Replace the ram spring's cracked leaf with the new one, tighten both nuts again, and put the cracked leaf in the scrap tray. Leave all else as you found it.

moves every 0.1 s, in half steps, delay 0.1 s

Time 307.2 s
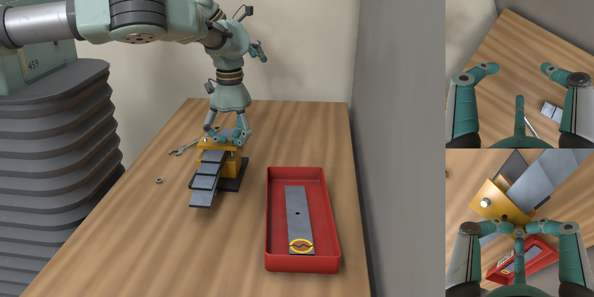C526 R502614479501600500600499509023t500480632i517510633m483509633e464528425 L518586561561579513562464431080t500548647i541476647m459476647e444535612

Ri496498500m505498500
Rt500499500i499499499m501499499
Rt500501498i497498497m503498497
Rt500503498i495497496m505497496
R498496499500524500500t500504498
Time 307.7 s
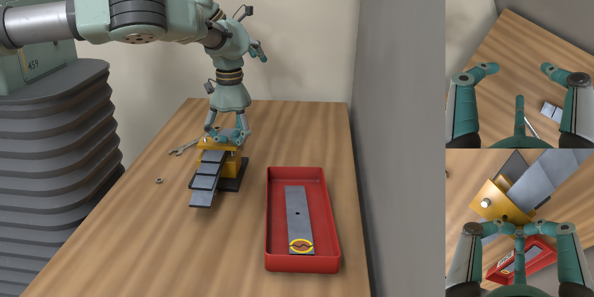C526 R502614479501600500600500509015t500483632i513508632m487508632e464528425 L518586561561578513562464431080t500548647i541476647m459476647e445535612

R498496499500566500500t500504498m505497497
R498496499500606500500t500503499i497499499m503498498e502518501
R498496499501626498500
R498496499501630498500m504497497
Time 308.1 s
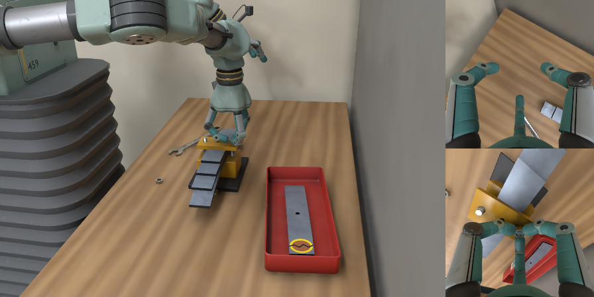C526 R502614479500600499597500477013t500484632i512507631m488507632e464529425 L518586561561579513562464431080t500548647i541476647m459476647e444535612

R498496499500632500500t500504498i496498498m505497497
R498496499500632500500t500505497i495497497m506496496
R498496499500632500500
R498496499500630500500
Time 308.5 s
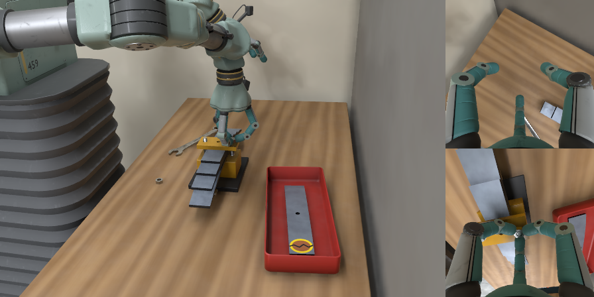C526 R502614479500600499551500414013t500485632i512507631m487507632e465531424 L518586561561578513562464431080t500548647i541476647m459476647e444535612

R498496499500630500500t500504498
R498496499500632500500
R498496499498632499500
R498496499498632499500
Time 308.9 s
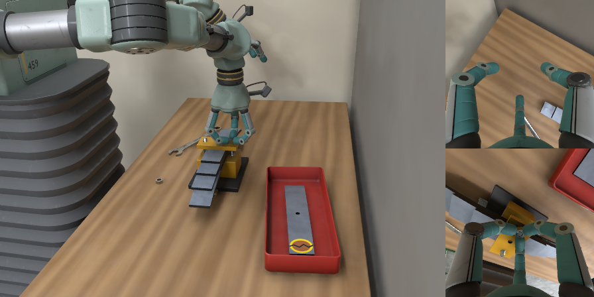C526 R502614479499600500474499404013t500486632i512507632m488508632e465533424 L518586561561579513562464431080t500548647i541476647m459476647e444535612

R498496499499632497500
R498496499501632498500
R498496499501632498500
R498496499500632500500
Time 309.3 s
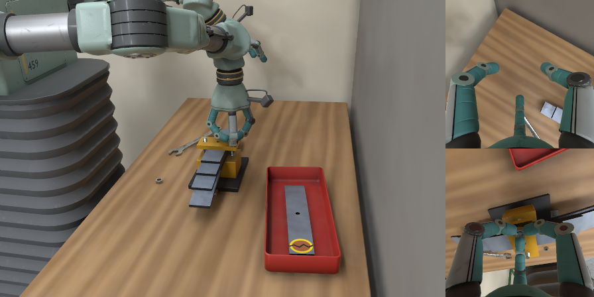C526 R502614479500600500412500453013t500486632i512507632m488508632e465534423 L518586561561579513562464431080t500548647i541476647m459476647e444535612

R498496499500630500500
R498496499500630500500
R499498497500632500500
R499496497500632500500e500526500
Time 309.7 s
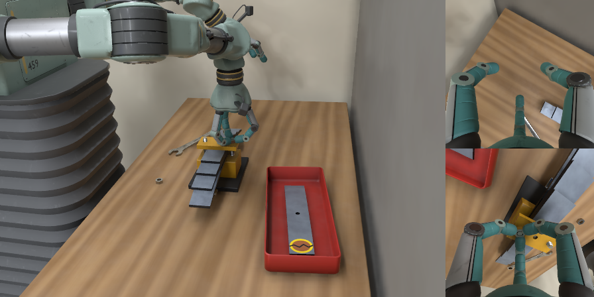C526 R502614480499600500405499530013t500486632i513507632m488508632e465537422 L518586561561579513562464431080t500548647i541476647m459476647e444535612

R499496497500632500500
R499496497500632500500
R499498497500632500500
R498498499500632500500
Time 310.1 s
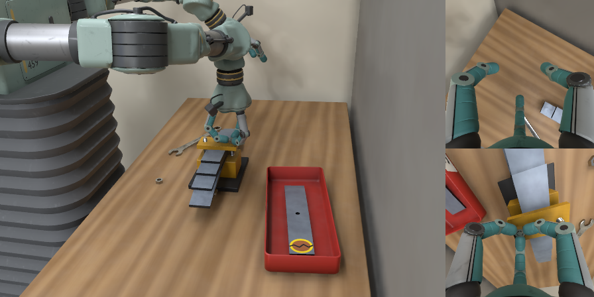C526 R502614480499600500456499590013t500486632i513507632m488508632e464541421 L518586561561579513562463431080t500548647i541476647m459476647e444534612

R498496499500632500500m504495496
R498496499498606499500
R498496499500564500500
hold
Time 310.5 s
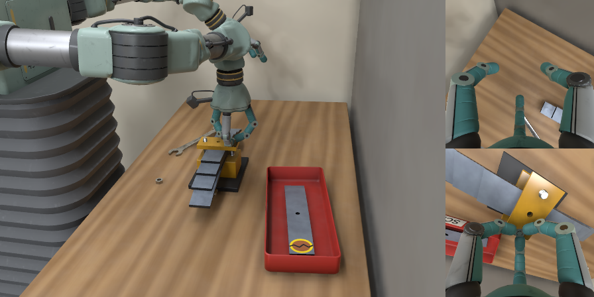C526 R502614480500600500532500595013t500485632i513507632m488507632e464545420 L518587561560579513562464431080t500548647i541476647m459476647e445534612

R498496499501506498500
hold
hold
hold
